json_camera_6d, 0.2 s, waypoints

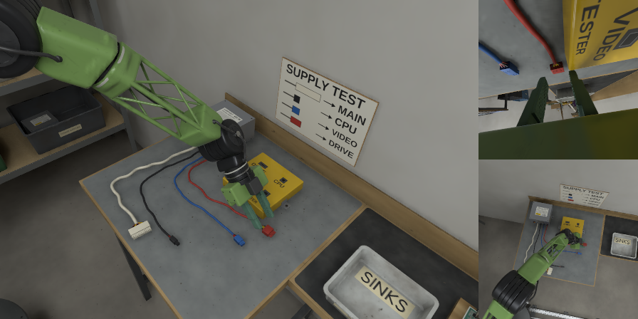R 67 162 831, 46 86 22, 68 -50 54, 38. Base. Camera 727, 2 -72 -69
{"arm": {"position": [0.067, 0.162, 0.831], "rotation": [-0.576, 0.096, 0.812, 0.676, -0.502, 0.539], "gripper": 0.038}, "base": [0.000, 0.000, 0.000]}

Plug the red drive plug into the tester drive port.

{"arm": {"position": [0.073, 0.178, 0.838], "rotation": [-0.563, 0.118, 0.818, 0.676, -0.503, 0.538], "gripper": 0.031}, "base": [0.000, 0.000, 0.000]}
